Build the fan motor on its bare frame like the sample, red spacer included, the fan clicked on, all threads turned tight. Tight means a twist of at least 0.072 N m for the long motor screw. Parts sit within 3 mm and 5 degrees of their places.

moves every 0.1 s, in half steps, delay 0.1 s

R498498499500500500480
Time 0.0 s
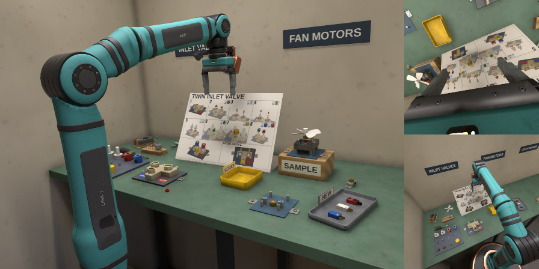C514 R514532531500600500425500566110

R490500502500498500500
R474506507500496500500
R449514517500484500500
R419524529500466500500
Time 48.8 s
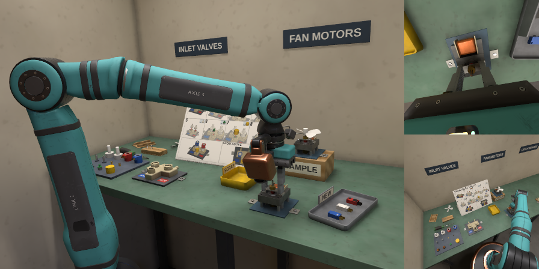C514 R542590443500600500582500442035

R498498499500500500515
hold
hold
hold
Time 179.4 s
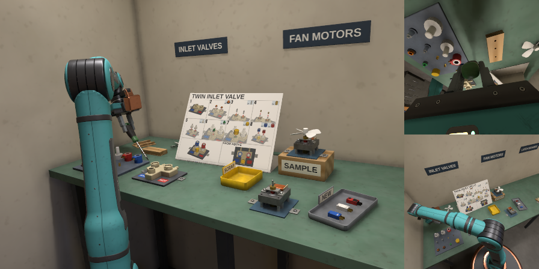C514 R412574583526593472564505577032

R455594533517504542500
R465594525515504541500
R476588517515502537500
R484568510511502528500
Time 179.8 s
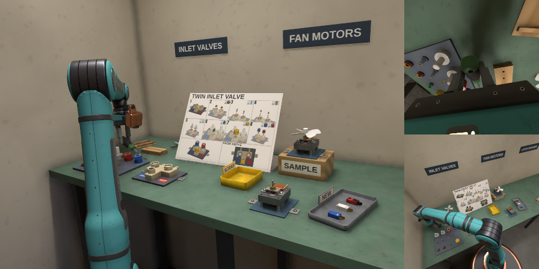C514 R404590589502598480563514576032

R491544505508500520500
R496522500
hold
hold
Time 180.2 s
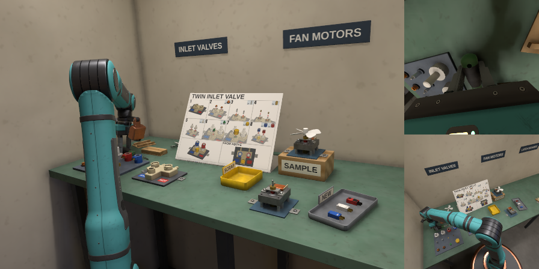C514 R402600591489598485562519576032

R501500498502500501500
hold
hold
hold
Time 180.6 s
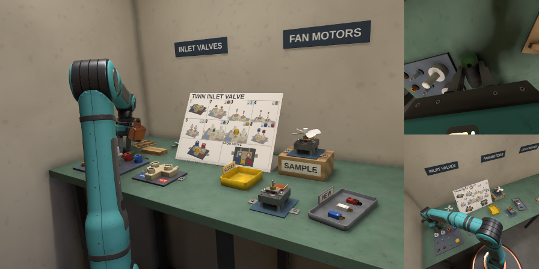C514 R402600591488598485562519576032

R501498498500500500514
hold
hold
hold
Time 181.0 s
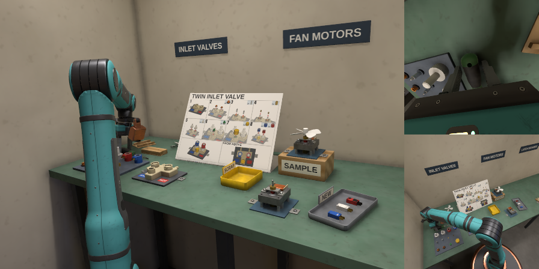C514 R402600591488598485562519576045

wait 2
R501482498
R501464498502496501500
R504436497504472504500
R508418497510446507500
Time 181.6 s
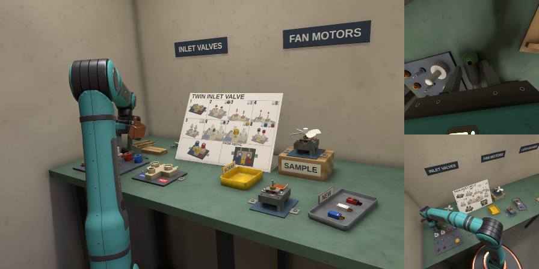C514 R402597591488598485560519577046

R519412503513420509500
R530418508515406510488
R543432512515398510500
R553448515515394510500
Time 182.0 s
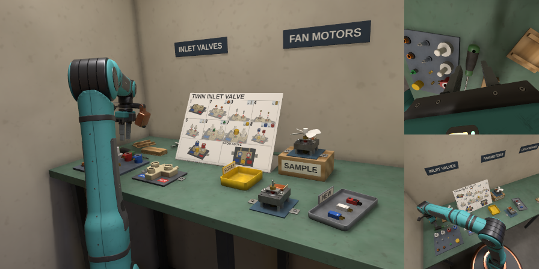C514 R405583592489599487518515597034

R561464517513394509500
R565476517513394509500
R567488518514394507500
R567494518514392507500
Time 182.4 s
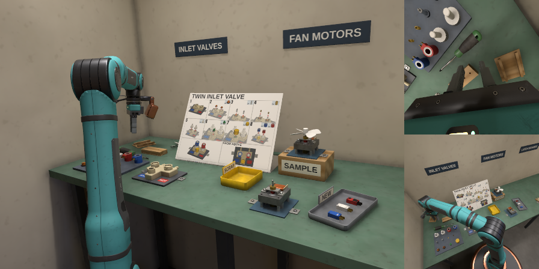C514 R416577596491599489456506589034

R564496518514392507500
R564496518513392506500
R564498518511394505500
R565498517512394504500
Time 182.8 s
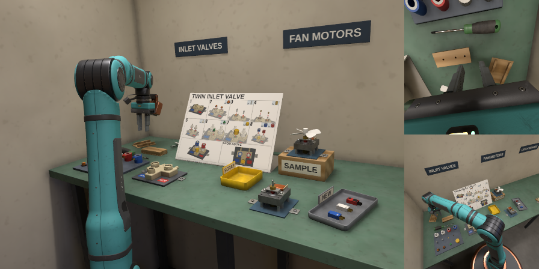C514 R427577599493599491411497545034

R564498518512394504500
R565496517512392504500
R566496519510392503500
R568498520508392502500
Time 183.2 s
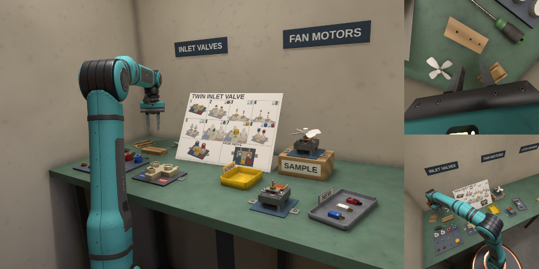C514 R438577603495600494402494482034

R568498520508392502500
R569500518508392502500
R571502519507392499500
R571508519507392499500
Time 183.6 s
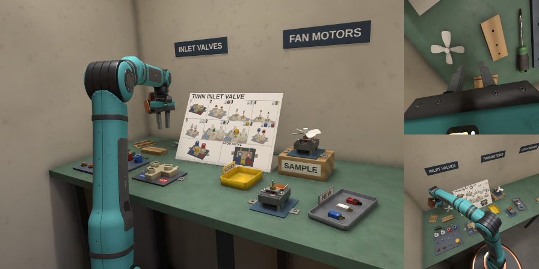C514 R450577607497600496433495426034

R571522519505394498500
R564536518505396498500
R549542513504412497500
R528540507504432497500
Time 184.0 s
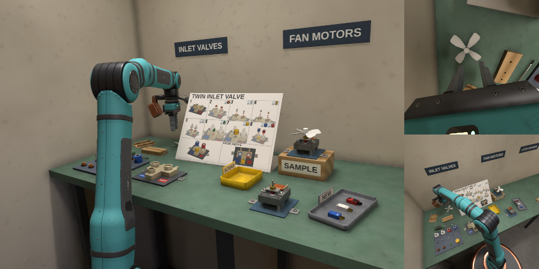C514 R462582611499600499489498401034

R511526501503460499500
hold
hold
hold
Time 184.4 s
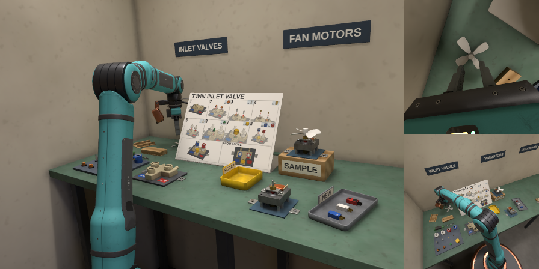C514 R464587612500600500513500401034

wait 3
R499496497
hold
hold
R504508497
R506524496
R510544498
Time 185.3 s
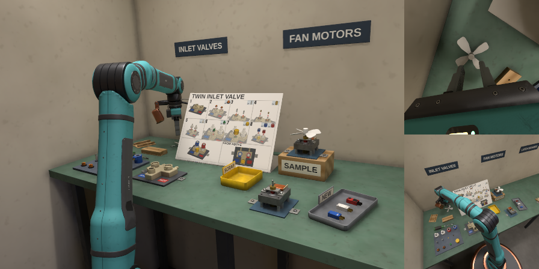C514 R464587612500600500513500401034

R512556499
R510550498
R506536496
R502518496
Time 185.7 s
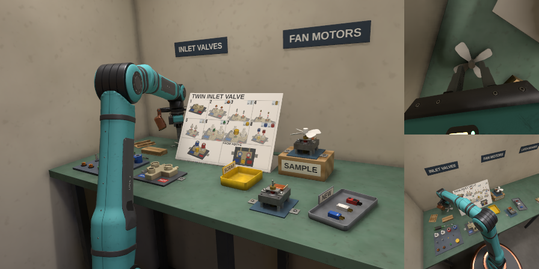C514 R466596612500600500513500401034

hold
hold
hold
R499498497501500498466
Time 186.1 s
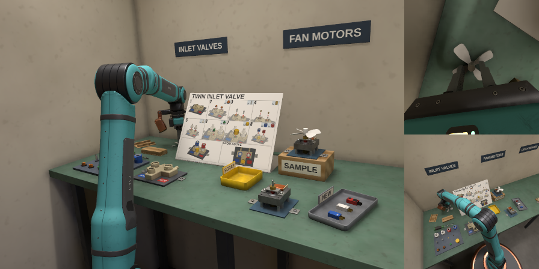C514 R466598612500600500513500401034

hold
hold
R501496498
hold
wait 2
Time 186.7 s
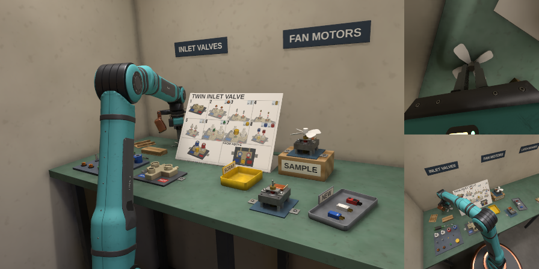C514 R466598612501600500513500401014

R499480497
R499458497
R496422494
R490394488
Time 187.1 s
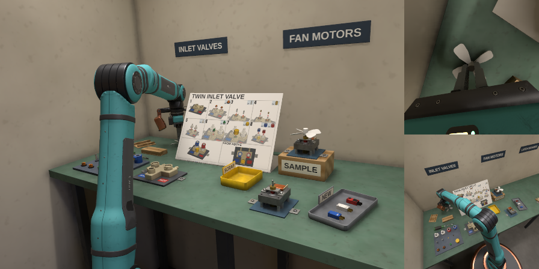C514 R466594612501600500513500401014

R470384470500502500500
R449392450500504500500
R432424422500508500500
R427454399499510502500
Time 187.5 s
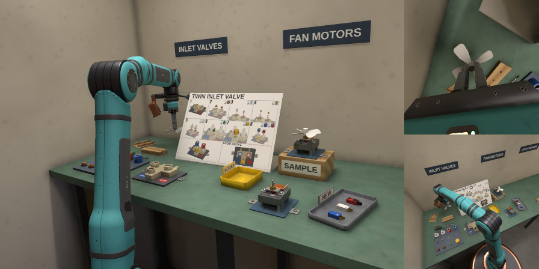C514 R460576606501600500511500401014

R437480380499514502500
R454490368499516502500
R474496362500518500500
R492496358500518500500
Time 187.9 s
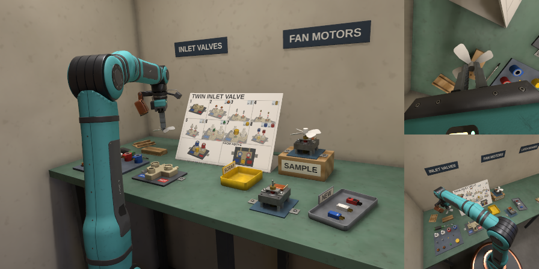C514 R450573586501600500503500400014

R510496358500518500500
R524496360499518502500
R537498362499518502500
R549498366500520500500
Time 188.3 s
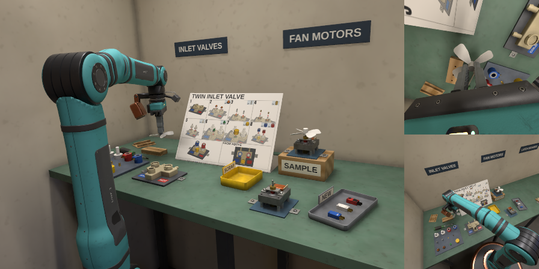C514 R452572562500600500492500400014

R556498369500520500500
R561496372498520499500
R566496374498520499500
R570496376498520499500
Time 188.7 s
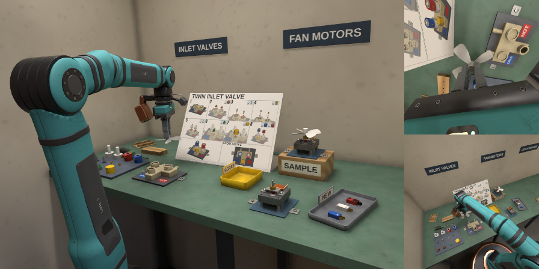C514 R462572540499600500480500402014

R575496379499520497500
R579496381499522497500
R583498382499522497500
R584498383498522499500
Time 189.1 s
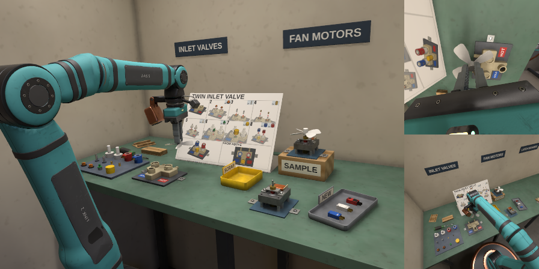C514 R475572519500600501468500405014

R585498386498520499500
R589496388498520499500
R591496389498520499500
R592496390499520497500
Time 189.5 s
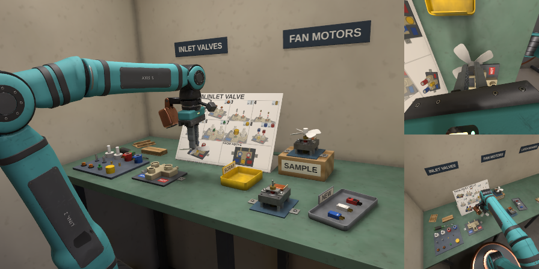C514 R490572500499600501457500410014

R592498390497520496500
R594498390497520496500
R596496391496520498500
R598496392498520499500
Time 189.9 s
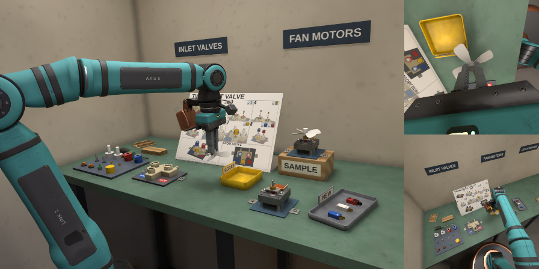C514 R506572482500600501446501416014

R598496392498518499500
R598498392498518499500
R598498392498516499500
R598498392498516499500
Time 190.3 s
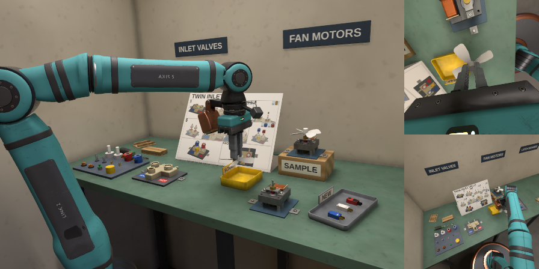C514 R523572464499600501437500422014

R594502395498516499500
R589510401496514498500
R568520426496510498500
R543526454
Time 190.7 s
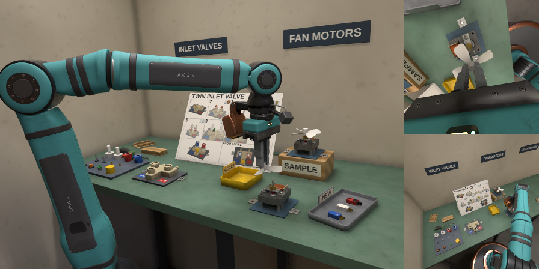C514 R539573447499600501430500428014

R520520478
hold
hold
hold
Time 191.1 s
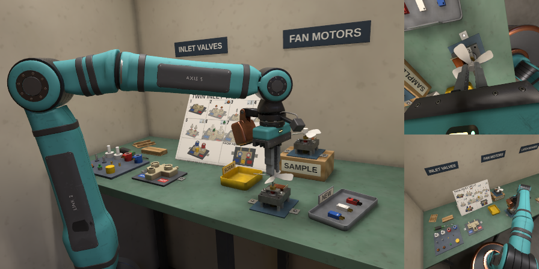C514 R543577443500600500429500429014

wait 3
R497498501
hold
hold
R496504500
R496510500
R496514500
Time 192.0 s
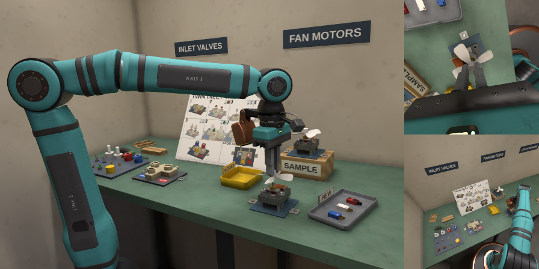C514 R543577443500600500429500429014

R497516501
R497518501
R498520499
R498520499
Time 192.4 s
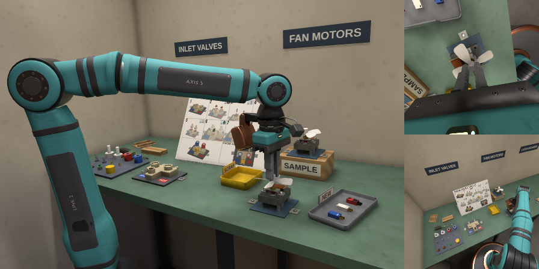C514 R543580443500600500429500429014

R498520499
R498524499502500501500
R498528499
R498526499
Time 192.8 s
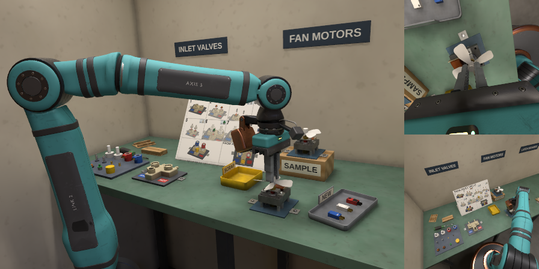C514 R543582443500600500430500429015

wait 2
R498518499
R498510499
R498502499
R498494499
hold
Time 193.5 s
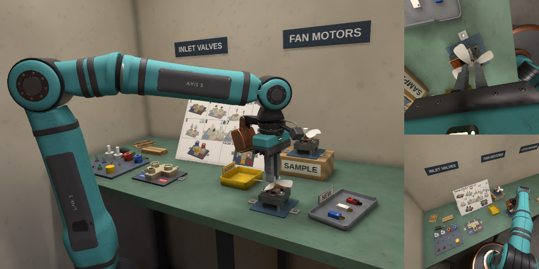C514 R543582443500600500430500429014

hold
hold
hold
hold
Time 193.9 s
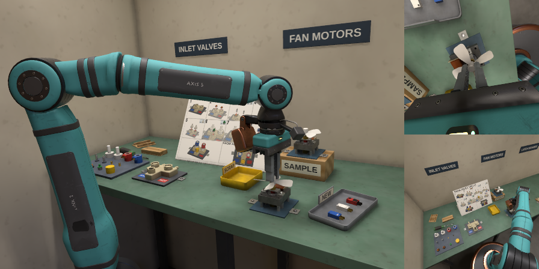C514 R543581443500600500429500429014

R496494500
hold
hold
R498494499500500500521
hold
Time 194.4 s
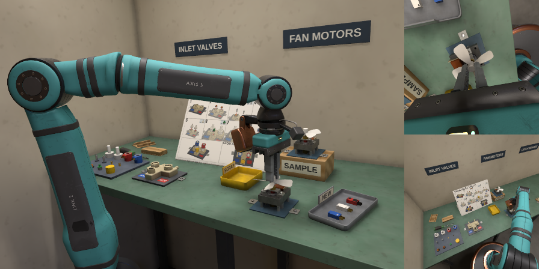C514 R543581443500600500429500429016

hold
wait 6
R497500501
hold
hold
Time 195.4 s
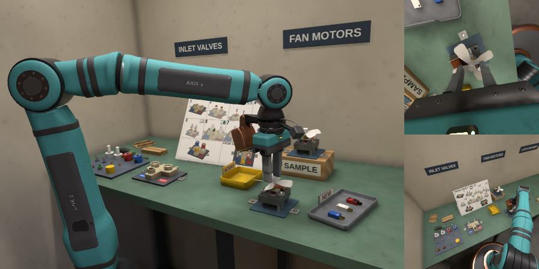C514 R543581443500600500429500429035

hold
R496486498
R496470498
R498442499
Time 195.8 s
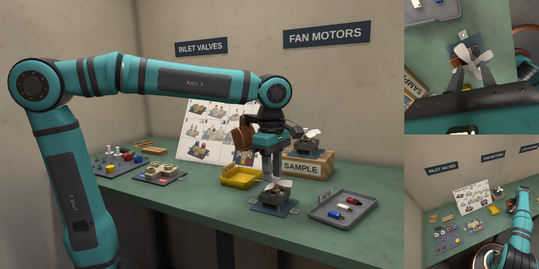C514 R542580443500600500429500429035

R498418499
R498402499
R498402499
R498420499
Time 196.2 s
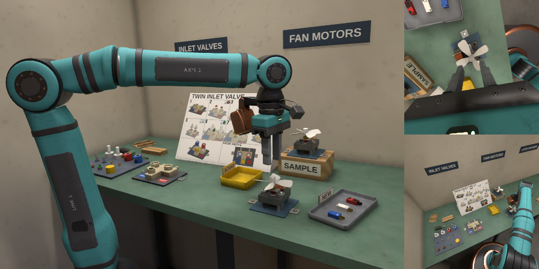C514 R542567443500600500429500429035

R498442499
R498468499
hold
hold
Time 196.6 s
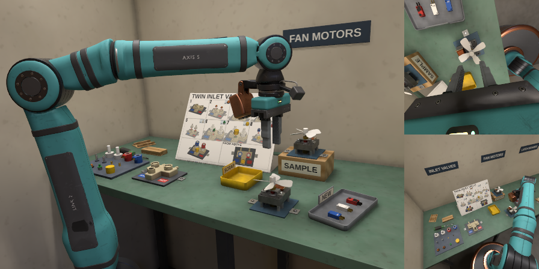C514 R542557443500600500429500429035

hold
hold
hold
hold
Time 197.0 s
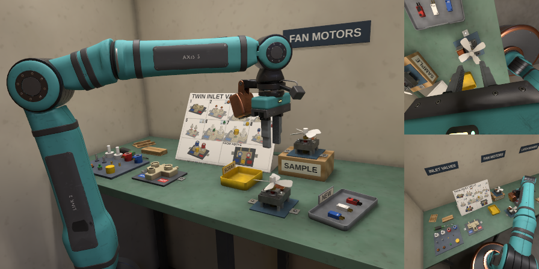C514 R543557443500600500429500429035

hold
hold
hold
hold
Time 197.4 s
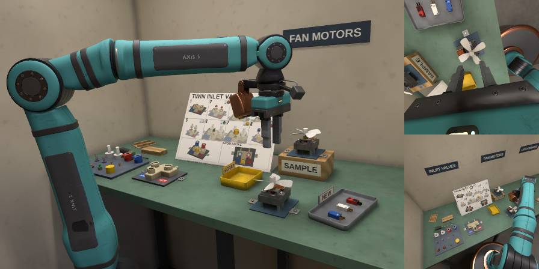C514 R543557443500600500429500429035

done
